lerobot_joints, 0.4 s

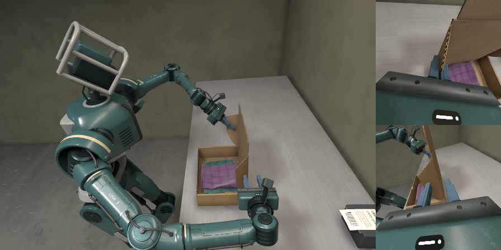R joints 68 41 -61 52 146 -83 -88, 582 -197 225, 1 98 -21, 100 -1 0, 34. L joints 91 55 -98 118 44 -51 60, 547 161 193, 73 -26 -64, -35 -94 -2, 2. Torso joints 385. Base. Camera 473 -742 828, -12 82 -56, 99 7 -11
{"right_j1.pos": 67.6, "right_j2.pos": 41.0, "right_j3.pos": -61.2, "right_j4.pos": 52.4, "right_j5.pos": 146.3, "right_j6.pos": -82.8, "right_j7.pos": -88.4, "right_grip.pos": 31, "left_j1.pos": 91.5, "left_j2.pos": 54.9, "left_j3.pos": -98.3, "left_j4.pos": 118.2, "left_j5.pos": 44.3, "left_j6.pos": -51.3, "left_j7.pos": 60.5, "left_grip.pos": 2, "t1.pos": 384.5, "forward.pos": 0.0, "left.pos": 0.0, "turn_left.pos": 0.0}

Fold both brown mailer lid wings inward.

{"right_j1.pos": 65.7, "right_j2.pos": 39.7, "right_j3.pos": -58.2, "right_j4.pos": 55.7, "right_j5.pos": 143.3, "right_j6.pos": -79.8, "right_j7.pos": -85.7, "right_grip.pos": 31, "left_j1.pos": 91.5, "left_j2.pos": 55.0, "left_j3.pos": -98.2, "left_j4.pos": 118.2, "left_j5.pos": 44.2, "left_j6.pos": -51.3, "left_j7.pos": 60.6, "left_grip.pos": 0, "t1.pos": 383.7, "forward.pos": 0.2, "left.pos": 0.0, "turn_left.pos": 0.0}
